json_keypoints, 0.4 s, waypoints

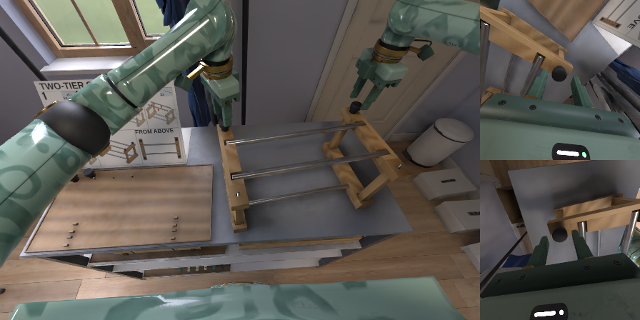R 575 -379 248, 1 -1 -100, -99 -15 -1, 45. L 522 20 254, 1 -2 -100, 89 45 0, 45. Base. Camera 124 -5 594, 59 -3 -81, -5 -100 0
{"right": {"points": [574.1, -378.3, 368.0, 607.5, -374.2, 248.3, 542.9, -383.7, 247.7]}, "left": {"points": [520.4, 21.8, 373.7, 551.0, 34.6, 253.9, 492.7, 5.2, 253.6]}, "base": [0.0, 0.0, 0.000]}

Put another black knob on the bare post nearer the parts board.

{"right": {"points": [537.5, -356.1, 390.4, 577.3, -335.9, 274.3, 526.5, -376.7, 268.2]}, "left": {"points": [481.0, 70.3, 393.8, 514.0, 91.4, 275.8, 489.1, 31.1, 276.1]}, "base": [-0.1, -0.2, 0.000]}
